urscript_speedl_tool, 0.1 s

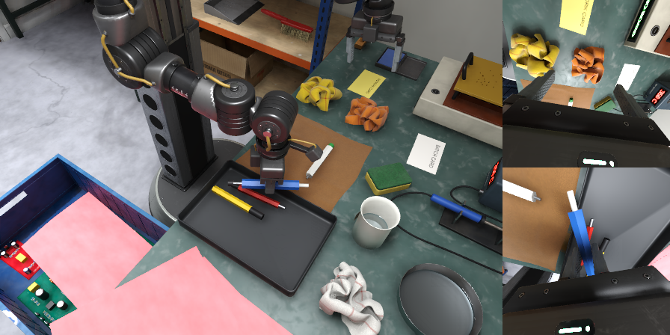R 43 661 465, 0 100 -1, -3 -1 -100, 21. L 319 566 793, 14 98 -10, 81 -17 -55, 110. Base. Camera 741, 0 79 61, 100 0 0

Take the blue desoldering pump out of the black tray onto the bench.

speedl(in_tool([0.089, -0.096, 0.004, 0.01, -0.01, -0.68]), a=5) # right
rq_move(221) # right
speedl(in_tool([0.000, 0.000, 0.000, 0.00, 0.00, 0.00]), a=5) # left
rq_move(0) # left
set_base([0.000, 0.000, 0.00])
